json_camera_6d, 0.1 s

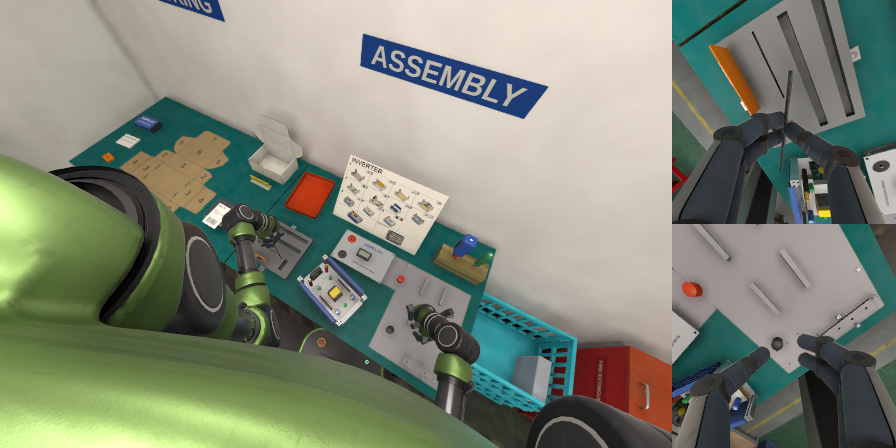R 259 331 807, 0 48 88, 38 81 -45, 30, tips 0 -24 145, 12 23 146, -12 23 147. L -250 70 972, -6 51 86, 88 -39 29, 0, tips 0 9 145, 12 -7 146, -12 -6 147. Base. Camera 1015, 0 -49 -87
{"right": {"position": [0.259, 0.331, 0.807], "rotation": [0.925, -0.334, 0.180, 0.379, 0.810, -0.447], "gripper": 0.030, "thumb": [0.000, -0.024, 0.145], "index": [0.012, 0.023, 0.146], "middle": [-0.012, 0.023, 0.147]}, "left": {"position": [-0.250, 0.070, 0.972], "rotation": [-0.479, -0.768, 0.425, 0.876, -0.387, 0.289], "gripper": 0.000, "thumb": [0.000, 0.009, 0.145], "index": [0.012, -0.007, 0.146], "middle": [-0.012, -0.006, 0.147]}, "base": [0.000, 0.000, 0.000]}

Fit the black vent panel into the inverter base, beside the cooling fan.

{"right": {"position": [0.259, 0.331, 0.807], "rotation": [0.925, -0.334, 0.180, 0.379, 0.810, -0.447], "gripper": 0.031, "thumb": [0.000, -0.025, 0.145], "index": [0.012, 0.023, 0.146], "middle": [-0.012, 0.023, 0.147]}, "left": {"position": [-0.207, 0.087, 0.956], "rotation": [-0.142, -0.861, 0.488, 0.988, -0.090, 0.127], "gripper": 0.000, "thumb": [0.000, -0.002, 0.139], "index": [0.012, 0.003, 0.142], "middle": [-0.012, 0.003, 0.142]}, "base": [0.000, 0.000, 0.000]}
